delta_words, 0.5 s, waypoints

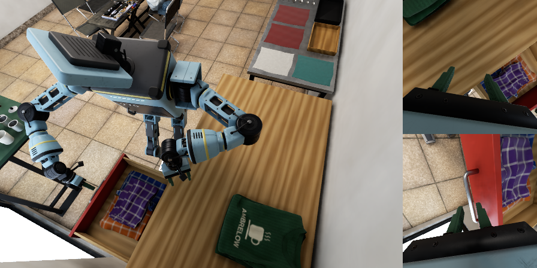R -681 1102 316, 44 88 -17, 82 -47 -33, 29. L -140 888 282, 7 97 -25, -95 -1 -31, 69. Base. Camera 1852, -5 86 51, 100 5 0

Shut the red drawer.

R right 23 down 44 near 9 tipaway 0 L right 0 tipaway 0 B500500500
